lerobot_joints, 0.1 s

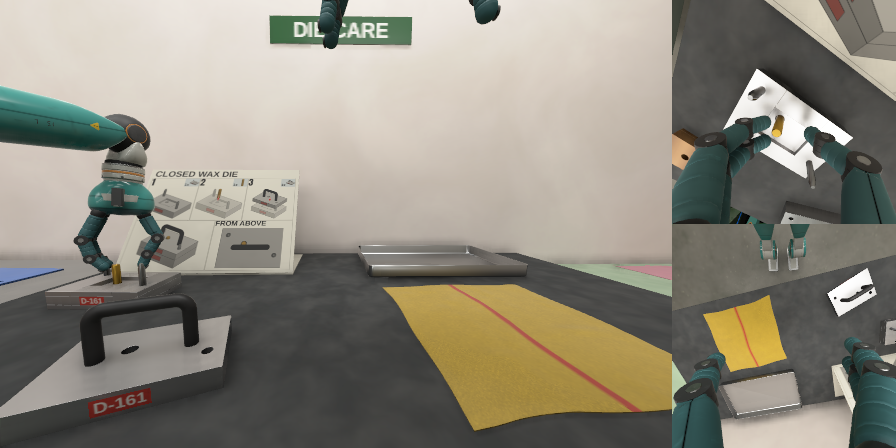R joints 134 40 -62 75 114 -115 -15, 440 -12 356, 0 0 -100, 0 100 0, 126, tips 0 -75 146, 12 74 147, -12 74 147. L joints 81 76 -53 68 -92 99 -39, 538 477 64, -10 3 -100, 65 -76 -8, 36, tips 0 31 147, 12 -22 147, -12 -22 147. Torso joints 435. Base. Camera 195 15 175, 98 16 -10, 16 -99 0
{"right_j1.pos": 133.9, "right_j2.pos": 39.5, "right_j3.pos": -61.8, "right_j4.pos": 75.4, "right_j5.pos": 114.2, "right_j6.pos": -115.1, "right_j7.pos": -15.1, "right_grip.pos": 100, "right_thumb_x.pos": 0.0, "right_thumb_y.pos": -74.9, "right_thumb_z.pos": 145.6, "right_index_x.pos": 11.5, "right_index_y.pos": 73.6, "right_index_z.pos": 146.7, "right_middle_x.pos": -11.5, "right_middle_y.pos": 73.6, "right_middle_z.pos": 146.7, "left_j1.pos": 80.8, "left_j2.pos": 76.2, "left_j3.pos": -52.7, "left_j4.pos": 67.7, "left_j5.pos": -92.2, "left_j6.pos": 99.5, "left_j7.pos": -39.2, "left_grip.pos": 28, "left_thumb_x.pos": 0.0, "left_thumb_y.pos": 31.1, "left_thumb_z.pos": 147.1, "left_index_x.pos": 11.5, "left_index_y.pos": -22.1, "left_index_z.pos": 147.0, "left_middle_x.pos": -11.5, "left_middle_y.pos": -21.7, "left_middle_z.pos": 146.7, "t1.pos": 435.1, "forward.pos": 0.0, "left.pos": 0.0, "turn_left.pos": 0.0}

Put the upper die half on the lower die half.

{"right_j1.pos": 133.8, "right_j2.pos": 39.5, "right_j3.pos": -61.9, "right_j4.pos": 75.4, "right_j5.pos": 114.2, "right_j6.pos": -115.1, "right_j7.pos": -15.1, "right_grip.pos": 100, "right_thumb_x.pos": 0.0, "right_thumb_y.pos": -74.9, "right_thumb_z.pos": 145.6, "right_index_x.pos": 11.5, "right_index_y.pos": 73.6, "right_index_z.pos": 146.8, "right_middle_x.pos": -11.5, "right_middle_y.pos": 73.6, "right_middle_z.pos": 146.8, "left_j1.pos": 81.5, "left_j2.pos": 78.3, "left_j3.pos": -51.7, "left_j4.pos": 72.7, "left_j5.pos": -90.9, "left_j6.pos": 101.5, "left_j7.pos": -31.9, "left_grip.pos": 24, "left_thumb_x.pos": 0.0, "left_thumb_y.pos": 27.7, "left_thumb_z.pos": 146.0, "left_index_x.pos": 11.5, "left_index_y.pos": -26.3, "left_index_z.pos": 147.0, "left_middle_x.pos": -11.5, "left_middle_y.pos": -25.8, "left_middle_z.pos": 146.7, "t1.pos": 435.2, "forward.pos": -0.1, "left.pos": 0.0, "turn_left.pos": 0.0}
